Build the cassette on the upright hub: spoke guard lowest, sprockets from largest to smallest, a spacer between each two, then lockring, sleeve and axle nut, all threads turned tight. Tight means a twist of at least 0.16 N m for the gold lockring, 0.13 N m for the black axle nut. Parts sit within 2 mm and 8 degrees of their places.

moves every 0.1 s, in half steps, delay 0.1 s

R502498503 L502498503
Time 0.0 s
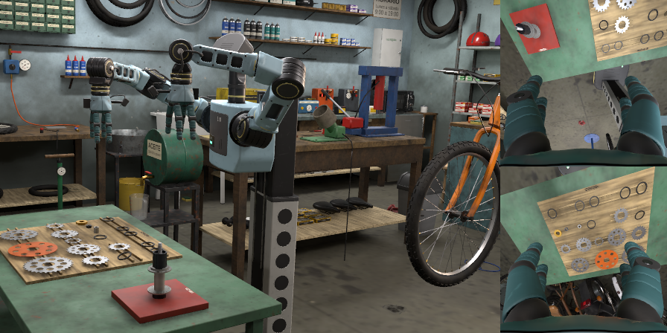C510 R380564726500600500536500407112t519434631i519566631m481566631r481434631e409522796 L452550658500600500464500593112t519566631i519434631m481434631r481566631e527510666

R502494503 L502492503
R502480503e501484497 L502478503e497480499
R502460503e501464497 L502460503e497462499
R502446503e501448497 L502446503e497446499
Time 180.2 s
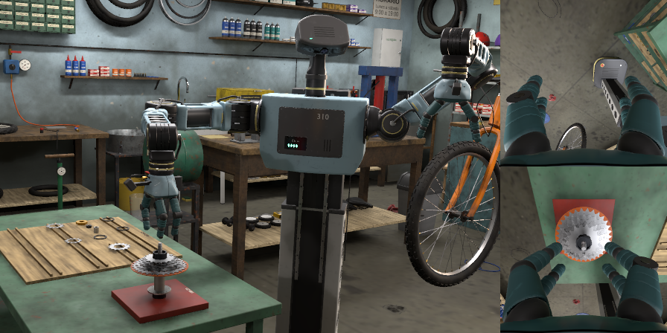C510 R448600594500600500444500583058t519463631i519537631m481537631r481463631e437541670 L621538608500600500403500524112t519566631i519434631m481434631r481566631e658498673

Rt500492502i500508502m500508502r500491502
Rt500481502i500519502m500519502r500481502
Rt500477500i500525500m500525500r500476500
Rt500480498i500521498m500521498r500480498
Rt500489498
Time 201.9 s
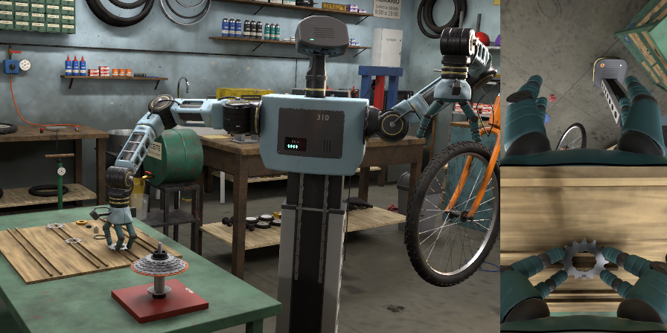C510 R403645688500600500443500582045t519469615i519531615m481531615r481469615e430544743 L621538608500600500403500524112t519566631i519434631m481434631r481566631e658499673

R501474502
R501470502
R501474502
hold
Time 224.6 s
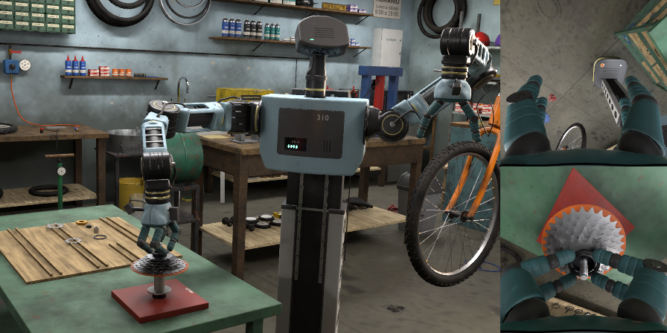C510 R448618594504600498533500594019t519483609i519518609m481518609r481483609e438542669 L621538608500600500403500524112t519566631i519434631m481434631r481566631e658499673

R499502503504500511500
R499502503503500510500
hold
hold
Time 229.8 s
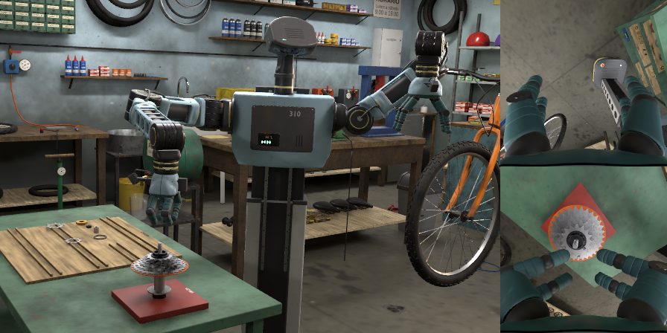C510 R450600598499600500513500599030t519477609i519523609m481523609r481477609e424535669 L617538647500600500400500503112t519566631i519434631m481434631r481566631e639499719

R489500516500498500500t500494504i500507504m500507504r500493504
R476500533500496500500t500493505i500507505m500508505r500493505
R457500556500492500500i500506504m500506504
R443502573500490500500m500503502
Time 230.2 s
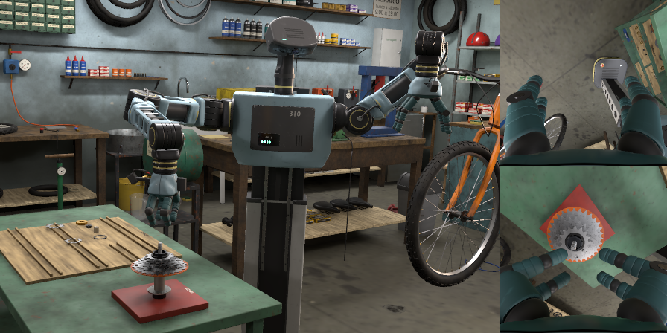C510 R448601601498600500511500599041t519471613i519528613m481529613r481472613e420534673 L617538647500600500400500503112t519566631i519434631m481434631r481566631e639499719

R429504589500488500500
R420504601502486499500
R415508607502484499500
R412514610502484499500
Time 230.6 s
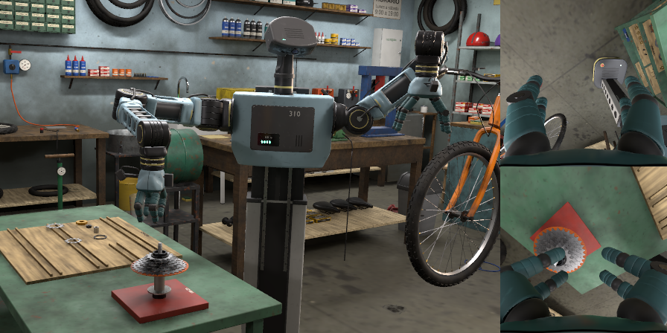C510 R436601615499600499504501600044t519470614i519530614m481530614r481470614e408536689 L616538647500600500400500503112t519566631i519434631m481434631r481566631e639499719

R412520610502484499500
R413524612502484499500
R413528612503484501500
R413530612503484501500
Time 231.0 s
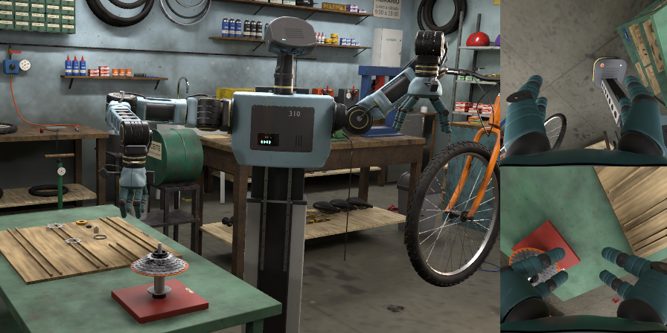C510 R422604633499600498495501600044t519470614i519530614m481530614r481470614e400541710 L616538647500600500400500503112t519566631i519434631m481434631r481566631e639499719

R413530612503484501500
R414528609502484499500
R414528609502484499500e510534615
R414530609503484501500
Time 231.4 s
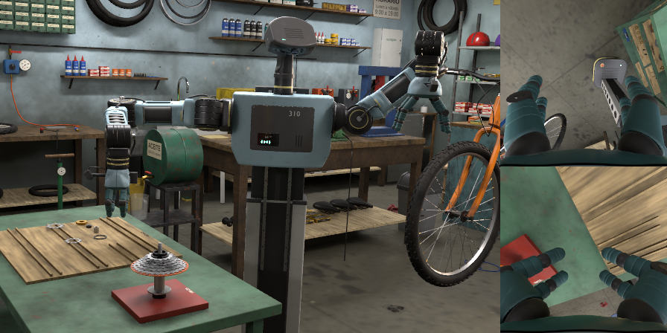C510 R407609651500600499486501599044t519470614i519530614m481530614r481470614e399546730 L616538647500600500400500503112t519566631i519434631m481434631r481566631e639499719

R417530610503484501500
R415530611503484501500
R414528609501484502500e533516590
R414528609501484502500e534514580
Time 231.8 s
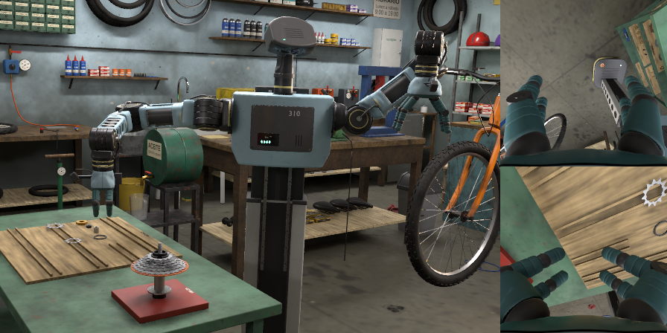C510 R393614669500600499477501597044t519470614i519530614m481530614r481470614e404550747 L616538647500600500400500503112t519566631i519434631m481434631r481566631e639499718

R416528608501484502500e534514568
R415528611500484500500
R414528609500484500500
R414528609501484502500
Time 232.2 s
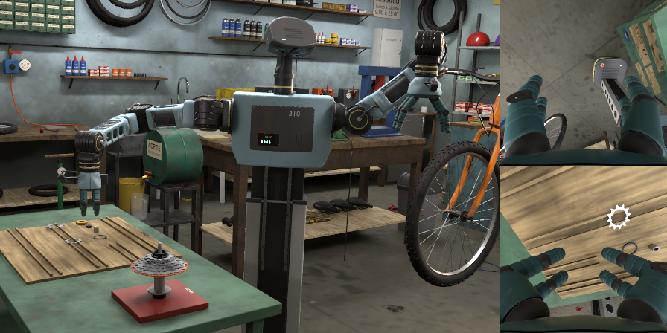C510 R377620690500600499466501594044t519470614i519530614m481530614r481470614e409552758 L616538647500600500400500503112t519566631i519434631m481434631r481566631e639499718

R416528608501484502500e521502532
R416528608501486502500e520510525
R416530608501486502500
R415530607501484502500
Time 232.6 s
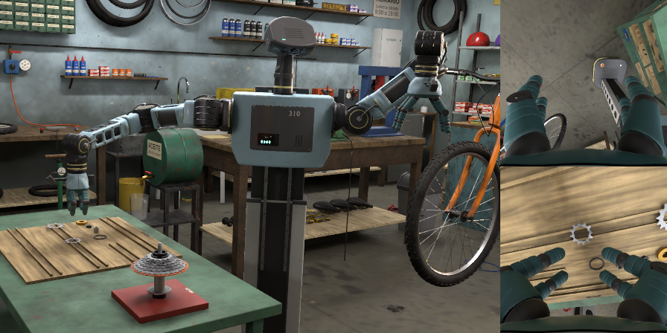C510 R364624706501600499459501591044t519470614i519530614m481530614r481470614e413552763 L616538647500600500400500503112t519566631i519434631m481434631r481566631e639499719

R415530607501484502500
R418528605501484502500e494512490
R421526598501486502500e491516482
R429524591501486502500e487518475
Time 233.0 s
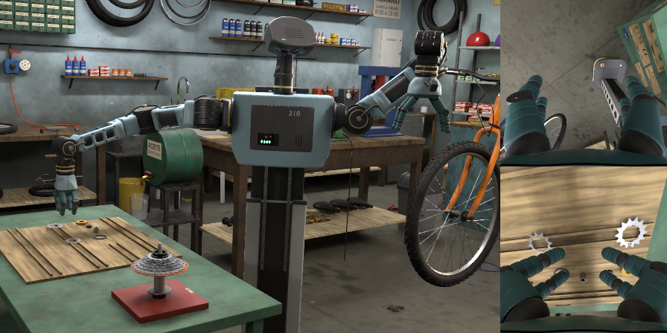C510 R350629723501600499451501587044t519470614i519530614m481530614r481470614e412554761 L616538647500600500400500503112t519566631i519434631m481434631r481566631e639499719

R440526575501488502500
R451530559501490502500
R466536541502492503500
R481536523502494503500
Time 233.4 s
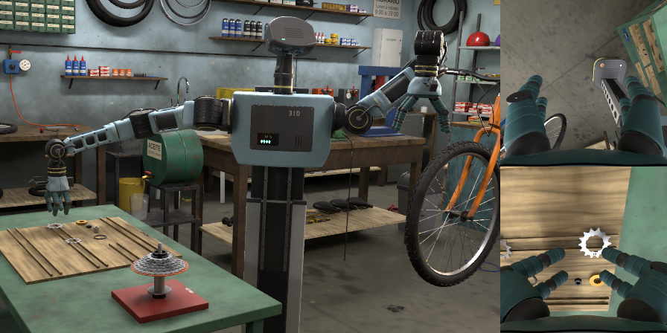C510 R339635737501600499445501583044t519470614i519530614m481530614r481470614e409557756 L616538647500600500400500503112t519566631i519434631m481434631r481566631e639498719

R491526508
R497514502
hold
hold
